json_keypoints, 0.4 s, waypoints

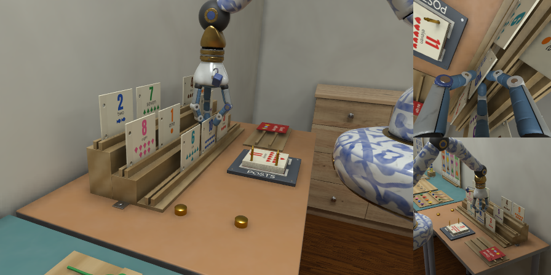R 540 1 104, 1 0 -100, 100 0 1, 19, tips 0 -20 146, 14 8 147, -15 8 146. Base. Camera 277 701 301, 34 -89 -31, -93 -37 5
{"arm": {"points": [539.1, 0.7, 223.8, 520.1, 1.0, 103.7, 559.5, 1.0, 104.0], "thumb": [0.0, -20.3, 146.4], "index": [14.0, 8.0, 146.6], "middle": [-14.5, 8.3, 146.3]}, "base": [0.0, 0.0, 0.000]}

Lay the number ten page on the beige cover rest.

{"arm": {"points": [538.8, 0.6, 220.7, 527.5, 0.9, 100.6, 552.0, 0.9, 100.8], "thumb": [0.0, -12.0, 146.7], "index": [6.5, 3.6, 146.8], "middle": [-8.7, 5.2, 146.4]}, "base": [0.0, -0.2, 0.000]}
